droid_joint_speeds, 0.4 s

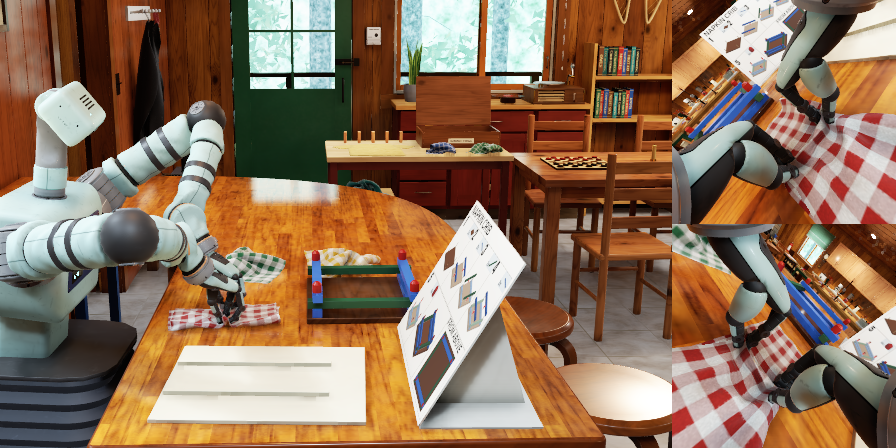R joints 103 62 -92 137 74 -70 110, 421 -63 1015, -4 10 -99, 93 38 0, 1, tips 13 31 105, 19 42 105, 4 48 104. L joints 130 43 -114 133 73 -64 141, 412 14 1015, -2 -10 -99, -98 18 0, 0, tips 13 -33 104, 18 -42 106, 4 -49 104. Torso joints 262. Base. Camera 695 -1695 1626, -3 97 -24, 100 3 0

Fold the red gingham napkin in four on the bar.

[0.29, 0.10, 0.10, -0.03, 0.46, 0.00, -0.16, 1.00, 0.000, 0.000, 0.000, 0.000, 0.000, 0.000, 0.000, 0.000, 0.000, 0.28, 0.21, 0.06, 0.01, 0.38, 0.11, -0.33, 1.00, 0.000, 0.000, 0.000, 0.000, 0.000, 0.000, 0.000, 0.000, 0.000, 0.001, 0.000, 0.000, 0.000]
